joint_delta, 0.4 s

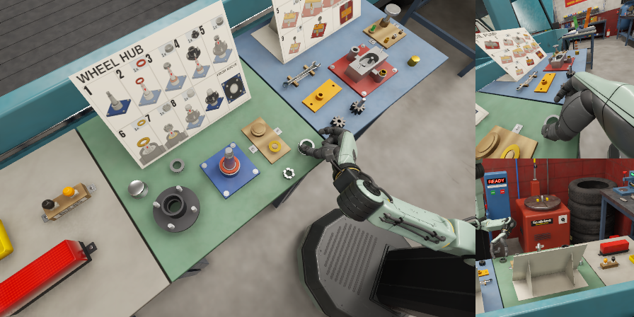R joints -14 -8 118 -56 -93 128, 516 -100 45, 69 -25 -68, -34 -94 0, 40, tips 20 15 149, 20 96 150, 8 52 90, -13 48 80. Torso joints 649. Camera 555 319 709, 18 -35 -92, -87 -49 1

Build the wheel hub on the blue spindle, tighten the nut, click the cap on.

R450479521485460526501t500500500i500500500m500500500r500500500
